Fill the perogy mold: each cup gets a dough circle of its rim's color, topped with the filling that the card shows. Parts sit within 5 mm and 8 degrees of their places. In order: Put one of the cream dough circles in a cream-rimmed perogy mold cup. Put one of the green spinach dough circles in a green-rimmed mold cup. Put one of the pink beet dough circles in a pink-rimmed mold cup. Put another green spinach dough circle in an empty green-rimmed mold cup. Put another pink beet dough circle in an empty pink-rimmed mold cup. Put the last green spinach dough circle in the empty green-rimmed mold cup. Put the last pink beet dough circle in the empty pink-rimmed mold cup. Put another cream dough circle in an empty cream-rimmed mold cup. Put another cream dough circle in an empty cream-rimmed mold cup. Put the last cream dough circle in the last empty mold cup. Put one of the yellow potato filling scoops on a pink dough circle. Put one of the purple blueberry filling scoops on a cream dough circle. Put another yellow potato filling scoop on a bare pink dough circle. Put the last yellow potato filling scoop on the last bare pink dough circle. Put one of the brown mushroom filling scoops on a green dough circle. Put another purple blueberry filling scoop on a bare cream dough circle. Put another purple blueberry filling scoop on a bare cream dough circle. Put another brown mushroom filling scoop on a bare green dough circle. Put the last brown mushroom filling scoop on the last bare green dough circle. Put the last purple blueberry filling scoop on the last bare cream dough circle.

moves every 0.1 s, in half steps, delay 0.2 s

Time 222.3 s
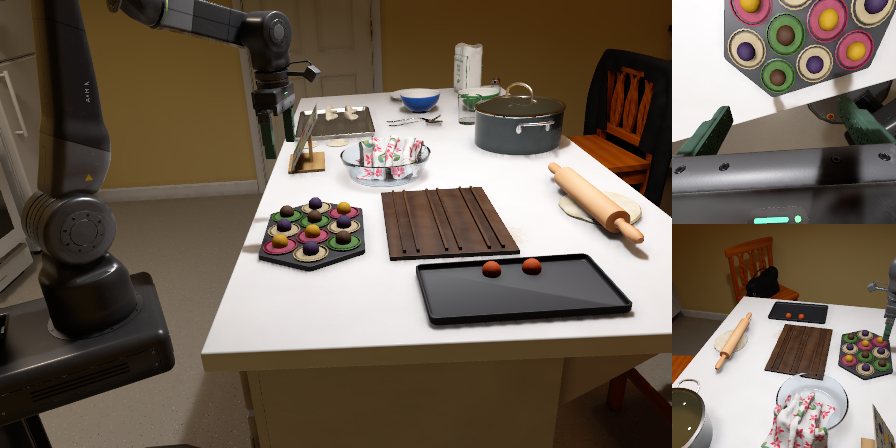C524 R466578526500600500474500403110e398479478

R499500498
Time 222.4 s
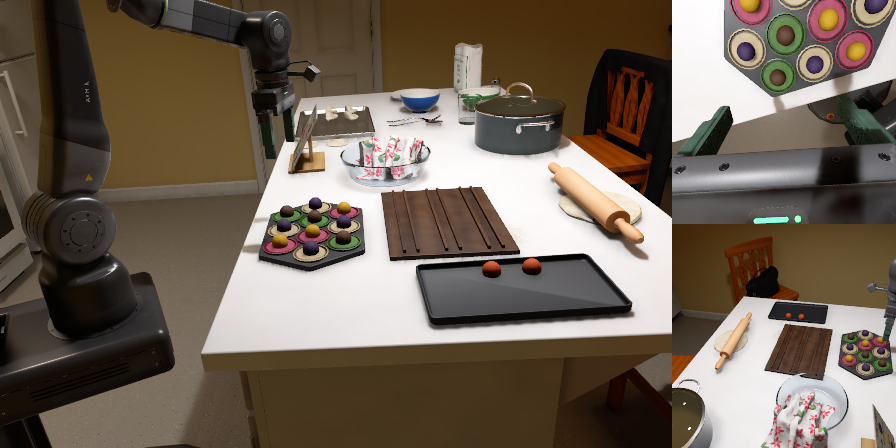C524 R466578526500600500474500403110e398479478

done
